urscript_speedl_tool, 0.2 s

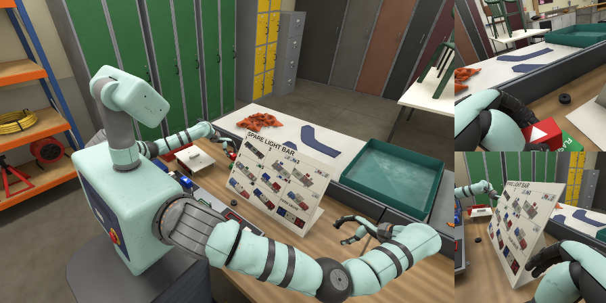R 357 649 462, -70 71 4, 6 0 100, 49, tips 12 8 105, 18 70 106, 3 70 105. L 18 724 1008, 34 84 -42, -78 1 -63, 21, tips 12 -20 104, 18 -54 105, 3 -55 105. Base. Camera 806, -1 57 82, 100 1 0

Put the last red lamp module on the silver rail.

speedl(in_tool([0.000, 0.000, 0.000, 0.00, 0.00, 0.00]), a=5) # right
rq_move(100) # right
set_thumb([0.000, 0.000, 0.000]) # right
set_index([0.000, 0.000, 0.000]) # right
set_middle([0.000, 0.000, 0.000]) # right
speedl(in_tool([0.091, 0.199, -0.044, -0.19, -0.06, 0.32]), a=5) # left
rq_move(234) # left
set_thumb([0.000, 0.000, 0.000]) # left
set_index([0.000, 0.000, 0.000]) # left
set_middle([0.000, 0.000, 0.000]) # left
set_base([0.000, 0.000, 0.00])
